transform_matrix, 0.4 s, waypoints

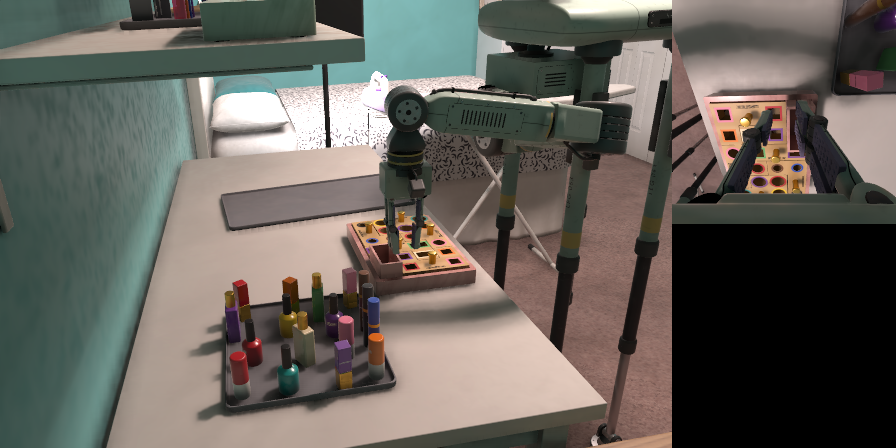R 603 293 907, 0 0 -100, 99 -13 0, 29. Base. Camera 966 1161 1344, -24 -89 -39, -96 27 -4
matrix: 0.130 0.992 -0.003 0.603 0.992 -0.130 -0.002 0.293 -0.003 -0.002 -1.000 0.907; gripper: 0.029
base: 0.000 0.000 0.000

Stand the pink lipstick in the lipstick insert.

matrix: -0.169 0.986 0.000 0.722 0.986 0.169 0.004 0.321 0.004 0.001 -1.000 0.909
